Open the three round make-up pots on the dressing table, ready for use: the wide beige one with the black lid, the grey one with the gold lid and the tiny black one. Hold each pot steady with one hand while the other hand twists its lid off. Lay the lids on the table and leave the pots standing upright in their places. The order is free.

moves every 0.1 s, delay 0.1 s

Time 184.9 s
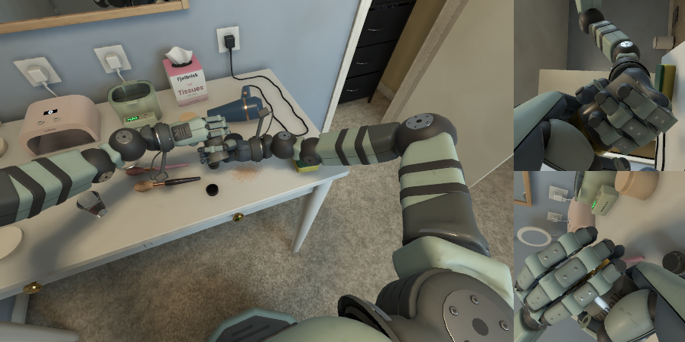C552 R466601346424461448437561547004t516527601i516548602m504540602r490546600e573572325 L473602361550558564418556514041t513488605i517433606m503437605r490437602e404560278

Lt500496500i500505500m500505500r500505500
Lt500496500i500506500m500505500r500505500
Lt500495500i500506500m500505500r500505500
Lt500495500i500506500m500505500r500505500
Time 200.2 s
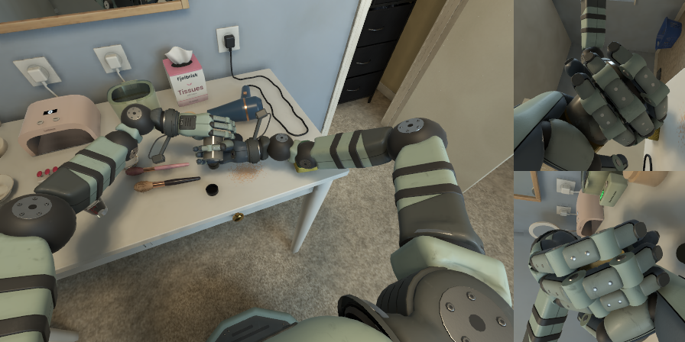C552 R465599344430452447430558541004t518529601i518550602m504541602r489546600e571575325 L478605361566566535425556536035t513485605i517437605m503437605r490437602e420576287

Lt500496500m500505500r500505500
Lt500496500m500505500r500505500
Lt500501500m500505500r500505500
Lm500505500r500505500
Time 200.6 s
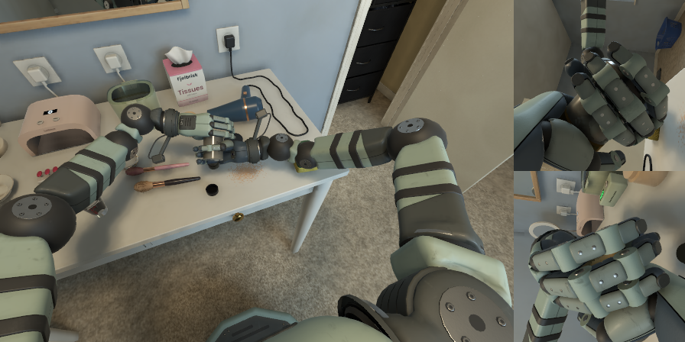C552 R465599344430452447430558541004t518529601i518550602m504541602r489546600e571575325 L478605361566566535425556536029t513481605i517436605m503444605r490444602e420576287

Lm500505500r500505500
Lm500505500r500505500
Lm500505500r500506500
Lm500505500r500506500
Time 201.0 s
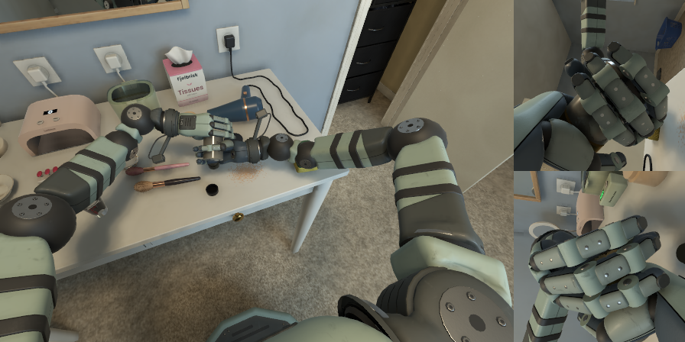C552 R465599344430452447430558541004t518529601i518550602m504541602r489546600e571575325 L478605361566566535425556536028t512483605i517435605m503450605r489450602e420576287

Lm500505500r500506500
Lm500505500r500506500
Lt500497500m500501500r500500499
Lt501484497i500508499m500503498r500495500
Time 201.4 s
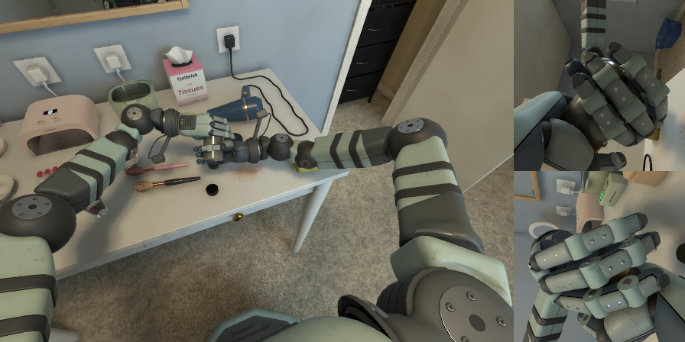C552 R465599344430452447430558541004t518529601i518550602m504541602r489546600e571575325 L478605361566566535425556536025t512483605i517435605m503456605r489457602e420576287

Lt503472491i500516497m500506496
Lt502479493i500513498
Lt501484495i500511498m501505499r500501500
R498498498 L502500499m501503500
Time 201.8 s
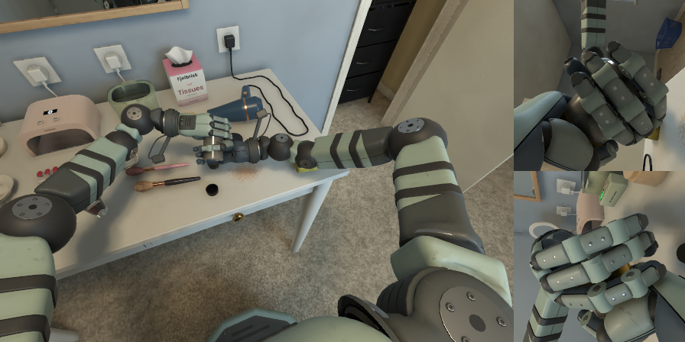C552 R465599344429453447430558541004t517529601i518550602m504541602r489546600e571575325 L478605361566566535425556536005t514469601i518444604m503461602r489451603e420576287

R496496497t501523490i499489497 L503501499501500500500t501485496i499509498
R495495496 L504502500t502483494i499509498m500502499
R494494495 L505503500t502482493
L505504499t502480492i500509498
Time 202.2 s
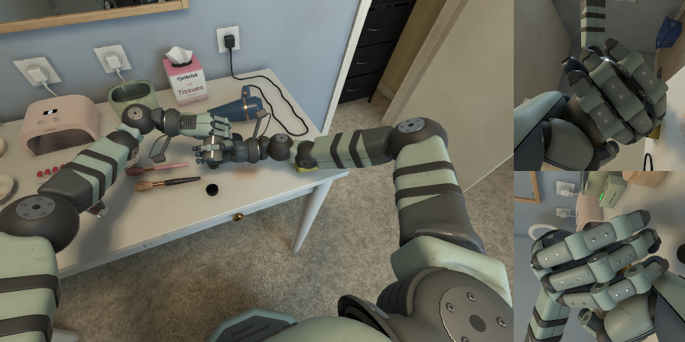C552 R465598344428452449431559542003t518530600i518551603m504541602r489546600e571575325 L478605361566566535425556536003t514470602i517446603m504463602r489453602e421577287

hold
L505503498t501481492i500510497
Lt501480492m500502499
hold
Lt501479491i499510497m500502498
Lt502478490
R493493493 L506504499500499502500
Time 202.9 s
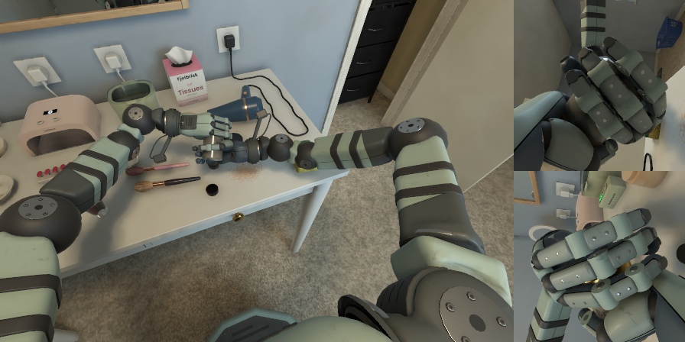C552 R465598344428452449431559542003t518530600i518551603m504541602r489546600e571575325 L478605361566566535425556536000t514468601i517448602m504464601r489453602e421577287

R491491492501498498500 L507506500500498503500
R490490492501499498500t499521492i499487496 L508507501501498503500t502478490
R489489491502499498500 L509508501501498504500
R489489490502499497500 L510508501500497505500
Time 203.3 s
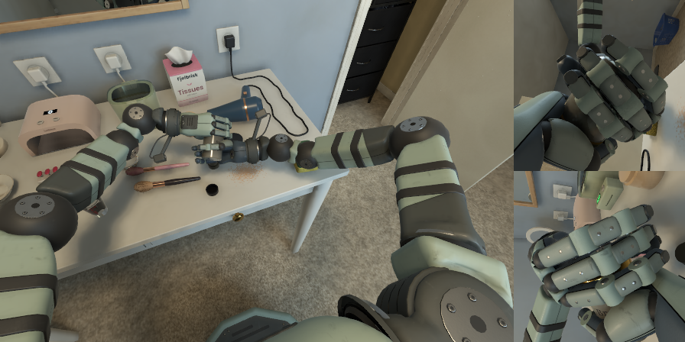C552 R464599345426453452433561543003t518530600i518551603m504541602r489546600e571574325 L478606362563568537423553534000t515468600i517449602m504464601r489453602e421575287

R489488490502499496500 L509508500500496506500
R489489490502499495500 L508508500500496507500
R488489491503499495500 L507508501500495508500
R489490491503499494500 L508508501500495508500
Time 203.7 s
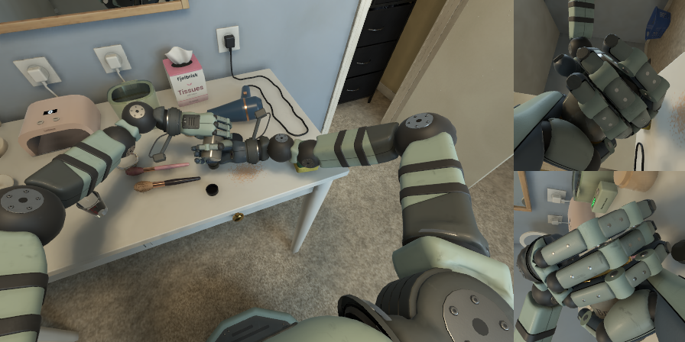C552 R464599345422457455438564545003t518529600i518551603m504541602r489546600e572571325 L478606362556572540417547531000t515466599i517450602m504465601r489453602e419569287

R489490491503500494500 L508509500500495508500
R488490491502500494500 L507509500500495508500
R488489492503500494500 L507509501500494508500
R489489492503499494500 L507508501500495507500
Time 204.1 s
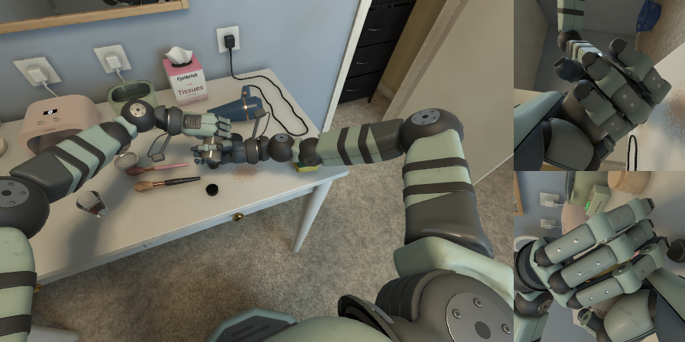C552 R464599345418460458443568547004t518529600i518551603m504541602r489546600e573569324 L477606363550576543413542527000t515465599i517449602m504465601r489453602e418563286

hold
hold
hold
R488489492503499495500 L508509501499496507500
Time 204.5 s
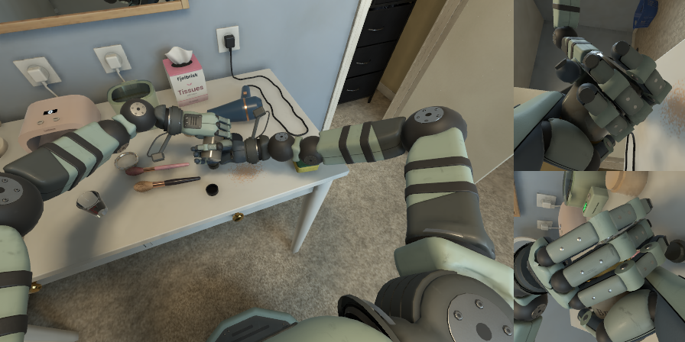C552 R464599345418461458444569547004t518529600i518551603m504541602r489546600e573568324 L477606363548576543412540527000t515465599i517449602m504465601r489453602e418562286

R487489492503500494500 L508510501499494509500
R487488491503500493500 L508510501500493510500
R487488491503500492500 L508511501500493510500
R486487491504500492500 L508511501500493511500
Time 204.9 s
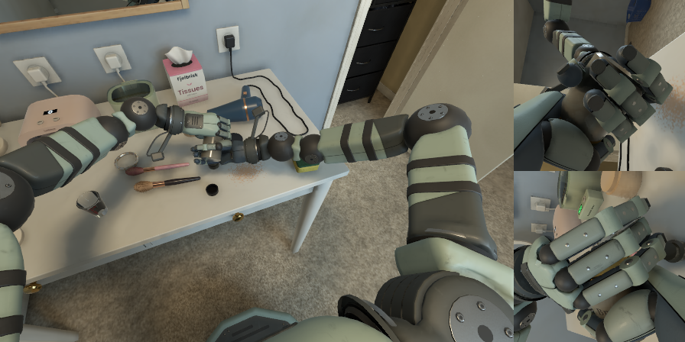C552 R463600345414466462450572548004t518529600i518551603m504541602r489545600e574566324 L476607363540580545408533522000t514465599i517449602m504465601r489453602e419556285

R486486491504500493500 L508511501500492511500
R485485490504500493500 L508511501500492510500
R485485490504499494500 L508511500500493509500
R485485490504498496500 L509511500500495507500
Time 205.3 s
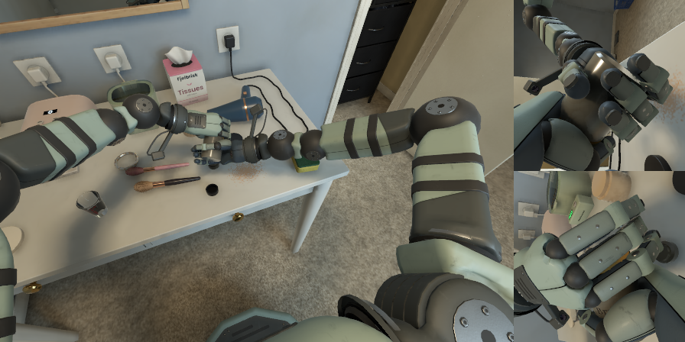C552 R463600345410472466458576549003t519529600i517550602m504540601r489545600e574562323 L475607363528583548404523516000t514466599i517449602m504465600r489453602e421548284

hold
hold
L509511500
R486484490505497498500 L509511500499496503500
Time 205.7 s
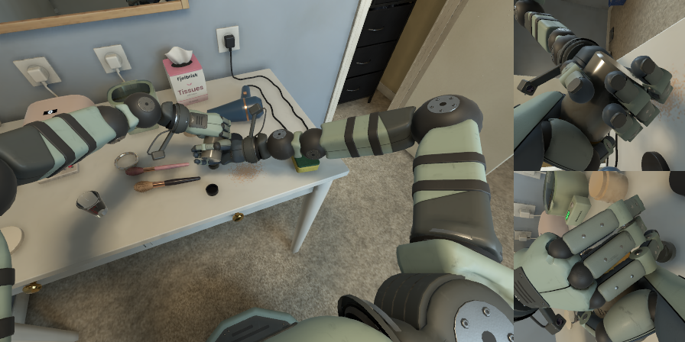C552 R463601345410473467459577549003t519529600i517550602m504540601r489545600e574562323 L475608363527584548404522516000t514466599i517449602m504465600r489453602e422548284

R487486491505498496500 L507509500499495506500
R488488492505499495500 L505508500500493509500
R490490494505500494500 L504507499500492510500
R492492495504500493500 L502505499500491510500
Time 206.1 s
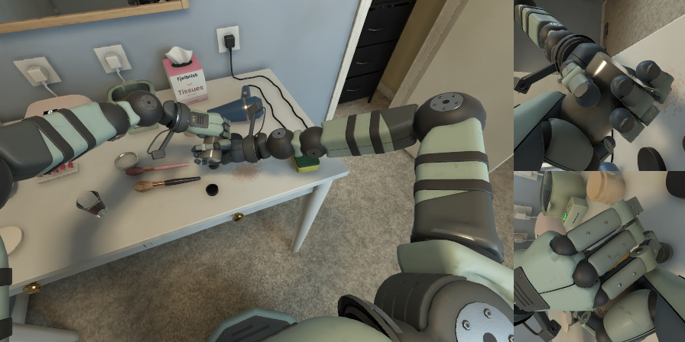C552 R463601346408477468463578550003t519529600i517550603m504540601r489545600e574560323 L474608363518586549402514511000t514466599i517449602m504465600r489453602e424543283

R493493496504501493500 L501504499500491510500
R494495497504501493500 L500503499501492510500
R495497498503501494500 L499501499501493510500
R497498499503501494500 L498500498500493509500
